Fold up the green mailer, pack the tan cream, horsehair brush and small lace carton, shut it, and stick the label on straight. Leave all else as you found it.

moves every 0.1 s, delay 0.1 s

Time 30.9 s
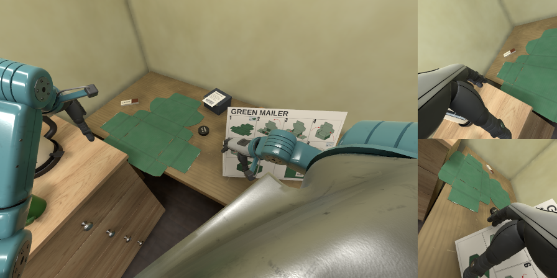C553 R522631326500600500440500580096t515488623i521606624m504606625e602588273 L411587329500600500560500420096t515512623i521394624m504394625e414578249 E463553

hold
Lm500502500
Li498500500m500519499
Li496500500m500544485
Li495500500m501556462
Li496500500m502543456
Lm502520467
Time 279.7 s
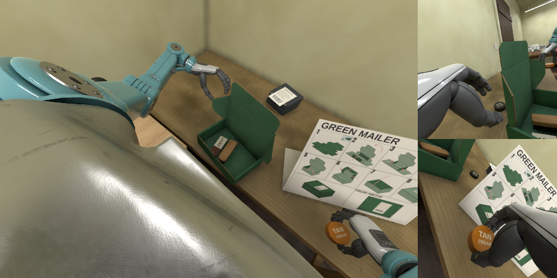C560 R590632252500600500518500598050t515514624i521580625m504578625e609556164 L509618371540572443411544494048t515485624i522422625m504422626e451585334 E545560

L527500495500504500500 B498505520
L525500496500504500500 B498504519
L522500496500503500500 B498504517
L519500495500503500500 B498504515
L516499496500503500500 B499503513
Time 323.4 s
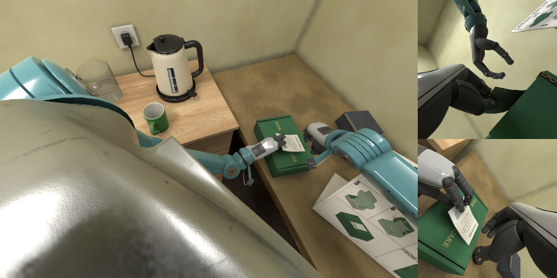C560 R586625320528596505492498600030t515524625i521569625m504570625e601570224 L566636327577540549458591492000t516460624i522449626m505448625e455606301 E545560

R501503530501498497500
hold
R501500500
hold
R500502500
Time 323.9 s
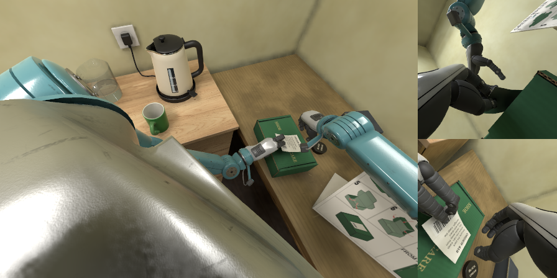C560 R586626331531595506489498599030t515524625i521569625m504570625e594568236 L566636327577540549458591492000t516460624i522449626m505448625e455607301 E545560

R500511500 L500500500500498500500
R501521500 L500500499500497500500
R501526500 L501500498500497500500
R501525500
R500516500
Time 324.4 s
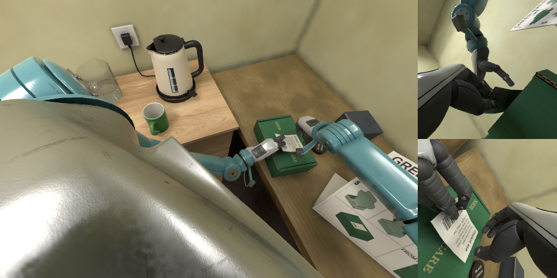C560 R587634331531595506489497599030t515524625i521569625m504570625e592572235 L566636326576540552459591491000t516460624i522449626m505448625e455607299 E545560

hold
hold
hold
R500506500
R500511500
R499513500
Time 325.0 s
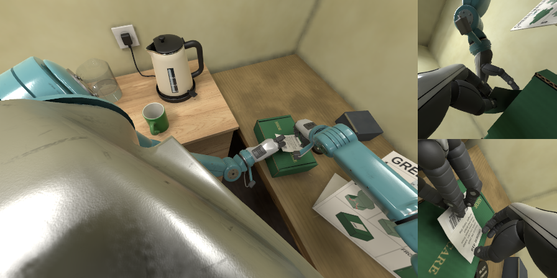C560 R587638331531595506489497599030t515524625i521569625m504570625e590574236 L566636326576540552459591491000t516460624i522449626m505448625e455607299 E545560

R499511500
R500508499
hold
Rt502501500
Rt503501499i501502501
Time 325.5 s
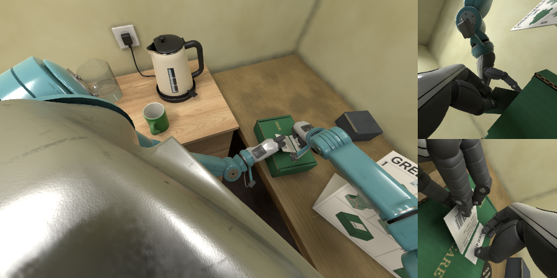C560 R587641331531595506489497599030t513523625i520568625m504570625e589575236 L567636326576540552459591491000t516460624i522450625m505448625e456607299 E545560

Rt503502499 Lt502490497i498508497m500503498
L500499501t501497499i499503499m500501499
Rt503502500i501503501 L501497501t500501500i500499500m500499500
L502496501t500501500i501499500m500499500
L503496501t500502500i501498500m500498500
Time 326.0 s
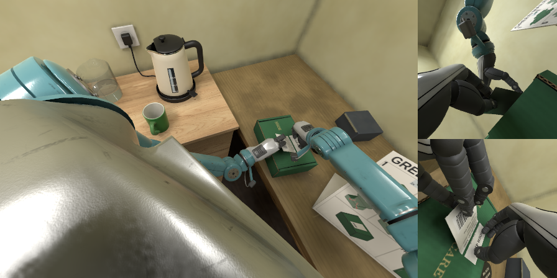C560 R587641332531595507489496599029t515524624i521568625m504570625e589575236 L567636326576540552459591491000t516461625i522449626m505448625e455607299 E545560

Ri501504501 L503496501t500502500i500497500m500497500
L503497501t500506500i500492500m500494500
Lt499508500i500491500m500493501
Ri501504501 L501499501t499508500i499493500
Ri501505501 L500500502t499506499
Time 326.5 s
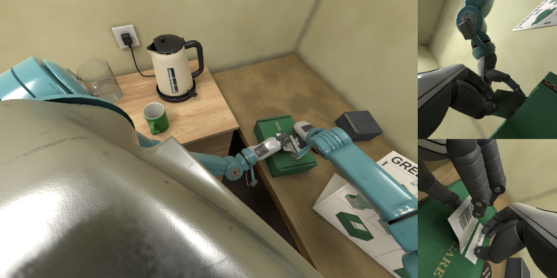C560 R587641332531595507489496599029t515525624i521568625m504570625e589575236 L568634327576540552459591491012t516467625i522441625m504441625e456607299 E545560

L500501503t499504499
L500501504
L500500505t498501500
L499500506
Rt502500501 L499500506t497500501
